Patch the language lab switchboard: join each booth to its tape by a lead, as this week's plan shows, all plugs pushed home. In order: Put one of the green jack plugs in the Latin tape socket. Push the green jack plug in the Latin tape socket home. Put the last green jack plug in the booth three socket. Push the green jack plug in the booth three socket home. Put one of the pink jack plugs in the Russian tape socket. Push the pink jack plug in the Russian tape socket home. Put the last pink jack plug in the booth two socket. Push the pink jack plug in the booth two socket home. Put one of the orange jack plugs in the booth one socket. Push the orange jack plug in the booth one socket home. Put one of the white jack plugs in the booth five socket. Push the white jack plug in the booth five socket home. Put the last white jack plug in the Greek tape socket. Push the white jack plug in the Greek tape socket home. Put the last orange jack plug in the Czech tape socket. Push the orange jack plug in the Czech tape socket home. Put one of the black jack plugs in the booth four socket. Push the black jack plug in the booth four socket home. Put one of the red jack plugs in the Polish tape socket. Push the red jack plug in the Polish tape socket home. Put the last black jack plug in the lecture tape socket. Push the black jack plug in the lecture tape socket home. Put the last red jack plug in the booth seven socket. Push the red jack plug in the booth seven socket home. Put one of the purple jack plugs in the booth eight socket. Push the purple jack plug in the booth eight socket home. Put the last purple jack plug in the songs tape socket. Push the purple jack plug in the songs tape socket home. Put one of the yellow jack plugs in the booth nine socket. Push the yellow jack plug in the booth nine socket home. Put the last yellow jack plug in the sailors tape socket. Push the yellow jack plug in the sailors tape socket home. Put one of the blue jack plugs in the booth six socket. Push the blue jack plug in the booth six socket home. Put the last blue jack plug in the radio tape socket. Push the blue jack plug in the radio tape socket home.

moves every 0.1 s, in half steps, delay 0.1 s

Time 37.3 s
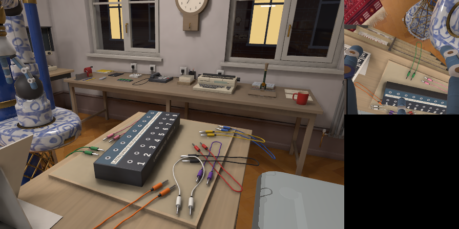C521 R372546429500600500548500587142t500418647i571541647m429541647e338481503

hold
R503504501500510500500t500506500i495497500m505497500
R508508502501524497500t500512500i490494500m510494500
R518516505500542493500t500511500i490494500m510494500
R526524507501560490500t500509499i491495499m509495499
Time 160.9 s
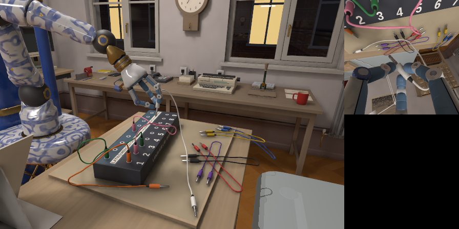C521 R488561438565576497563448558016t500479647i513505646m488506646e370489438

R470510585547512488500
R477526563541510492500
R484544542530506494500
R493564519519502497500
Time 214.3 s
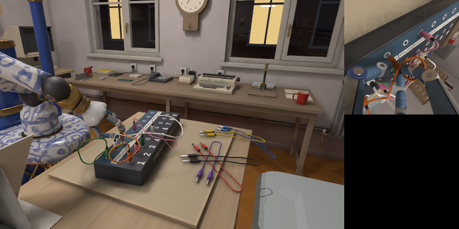C521 R456587438564568535560427533013t500473646i508502646m492503646e342510413

R498512501
R501516502
R501518502
R501518502
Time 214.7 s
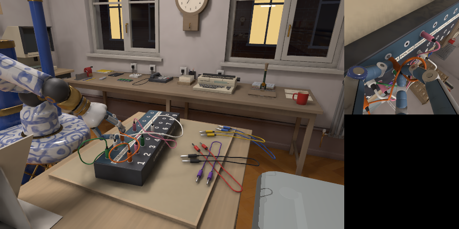C521 R456589438565568535560427533014t500473646i507504646m492505646e343511413

R501518502
R501518502
R501518502
R501518502
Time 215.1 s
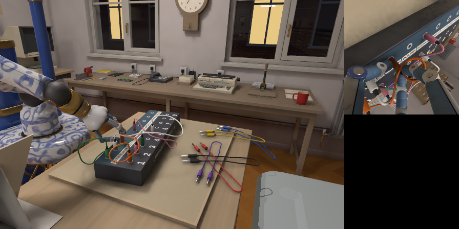C521 R456592438565568535559427533014t500473646i507505646m492506646e344512412

R503520501
R503520501
hold
Ri496489496m505489497
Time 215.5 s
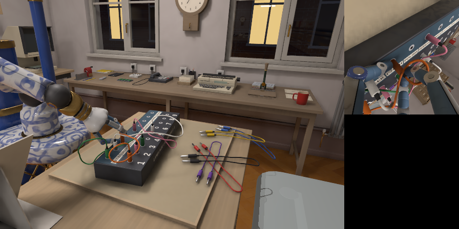C521 R457593438565568535559426533016t500473646i504510646m495509645e345512411

Ri497481493m504484496
R497508502i494479491m505479494
Ri490477487m506479492
R494510502t500506500i504493497m494494499
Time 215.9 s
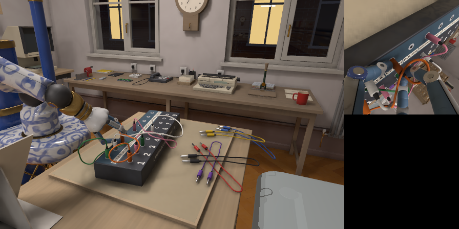C521 R458593438565568534559426533013t500473647i506507646m495505645e345512411

R490502499t500505500i517506500m481508501
R489492498t500505500i519507501m479509501
R494486499i518507501m481508501
R497490499t500501500i512505501
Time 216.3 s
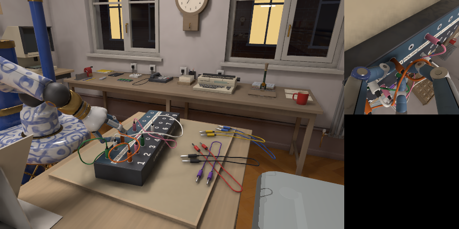C521 R456591437564568535560427533031t500479647i521511646m477512646e343511412

R493492497t500499500m497502501
R487486494m505498500
R475476488i503502501m507497500
R466464484i502502501m507497500
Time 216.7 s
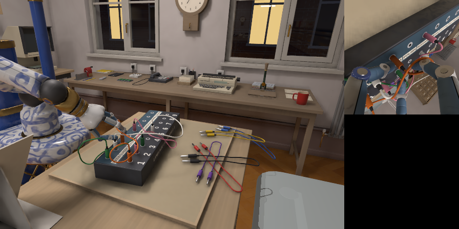C521 R453588436564568535560427533035t500478647i525512646m477513647e339511414

R461460481i500501502
R463462481i496499501m502499500
R479478487i494498500
R494492494i494498499
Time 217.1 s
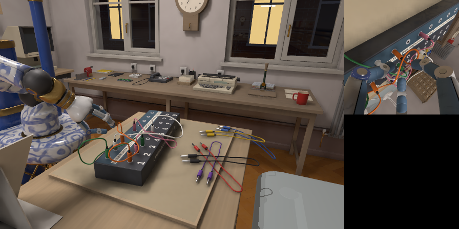C521 R446581432564568534560427533032t500478647i524513647m481511647e330511418

hold
hold
Ri499499500
R500498500t500502500i498499500m502499500
R500488500t500504498i496497498m505497498
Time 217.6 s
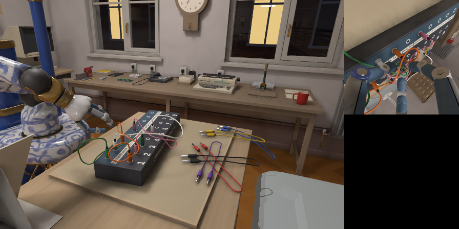C521 R446581432564568535560427533028t500478647i519511647m481511647e329512418

R499474498t500502500i498499500m501499500
R503456498
R514442500t500499501
R537438502
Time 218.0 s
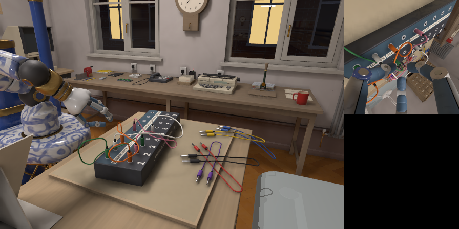C521 R447572432564569534560427533024t500480647i517510646m482510646e329509421

R558442505
R578456506497498499500
R589468508493498500500
R598478510491500501500
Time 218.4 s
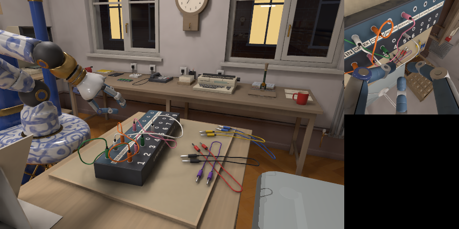C521 R460562433563569534560428535025t500480647i517510647m482510647e338505420

R600484510489500502500
R603488511488498501500
R599488511487498502500
R582490511477498506500
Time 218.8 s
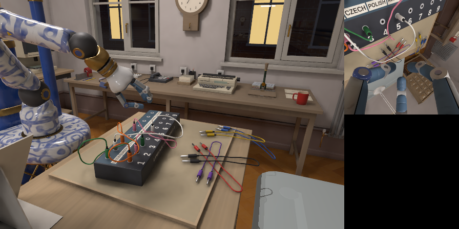C521 R485559435561574529561433542025t500480647i517510647m482510647e366499422

R563490511465494509500
R538490513450488514500
R516492513440484521500
R503492515435480529500
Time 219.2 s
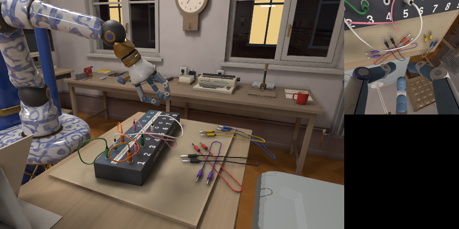C521 R494557438550586507562458566025t500480647i517510647m482510647e381492435

R497494514434478534500
R498494511434478539500
R499494513438476544500
R499498513442476550500
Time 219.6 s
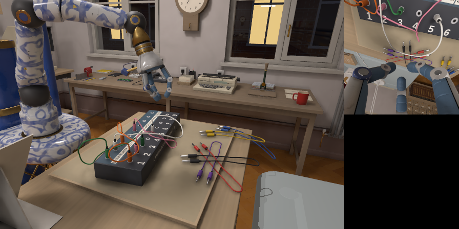C521 R493556440527592472552511584025t500480647i517510647m482510647e395492447

R499498513444478554500
R497500514451480557500
R496500512457482555500
R498502508466486547500
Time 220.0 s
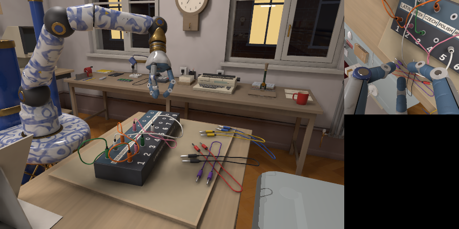C521 R492555442501584446529552581025t500480647i517510647m482510647e410498452

R499502506477492534500
R498502501488496518500
hold
hold
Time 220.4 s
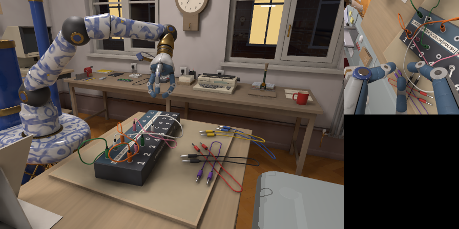C521 R491554442489574434513567573025t500480647i517510647m482510647e421505458

hold
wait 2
B500501500
B499503500
B497506500
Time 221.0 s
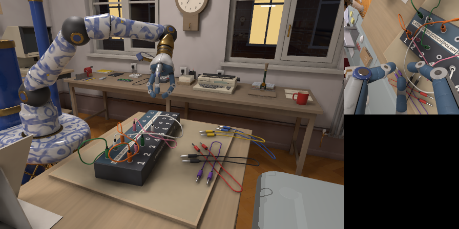C521 R491555443489574434513567573025t500480647i517510647m482510647e421505459

B495510500
B493514500
B492517500
B491520500
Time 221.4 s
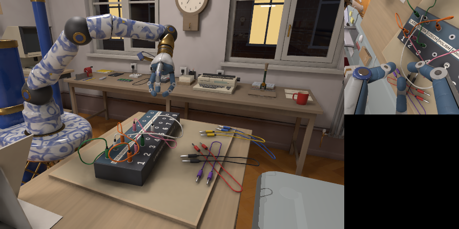C521 R491555448489574434513567573025t500480647i517510647m482510647e421505463

B490523501
B488526501
B487529500
B485531500
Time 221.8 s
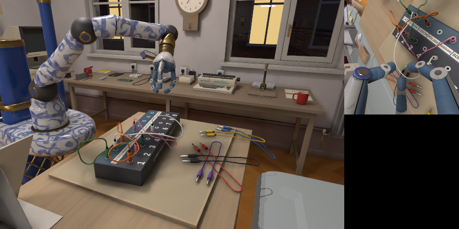C521 R493555461489574434513567573025t500480647i517510647m482510647e422505477

B484533500
B484536501
B483538501
B482539501
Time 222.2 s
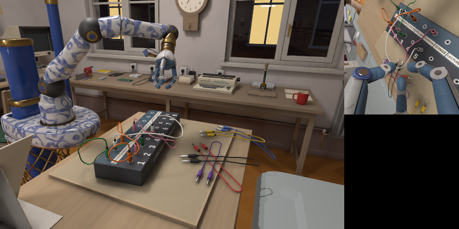C521 R494555476489574434512567573025t500480647i517510647m482510647e423505490

B481540500
B481541500
B481542500
B481542501
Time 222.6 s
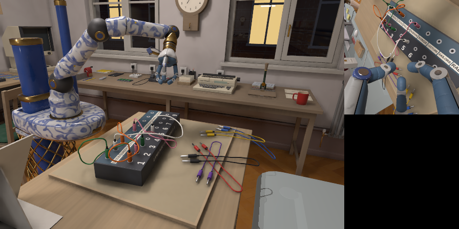C521 R495555496489574434512567573025t500480647i517510647m482510647e425505509

B481542501
B480542501
B480542500
B481542500
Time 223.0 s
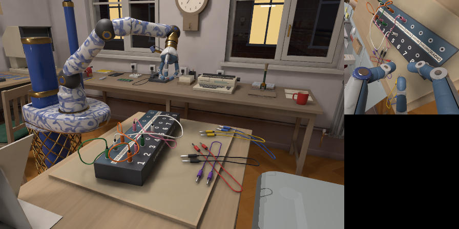C521 R497555517489574434512567573025t500480647i517510647m482510647e427505529

B482541500
B482539501
B483537501
B484535501
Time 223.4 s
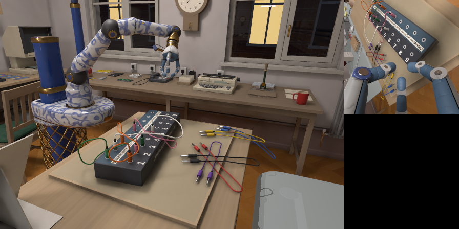C521 R499555536489574434512567573025t500480647i517510647m482510647e428505549

B485533500
B486531500
B487529500
B488526501
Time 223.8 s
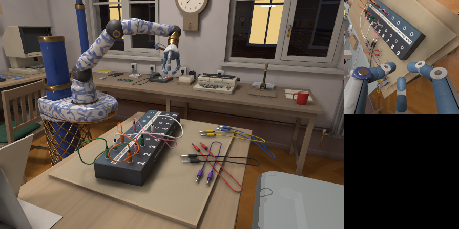C521 R500555552489574434512567573025t500480647i517510647m482510647e430505565

B489523500
B490520500
B492517500
B494514501
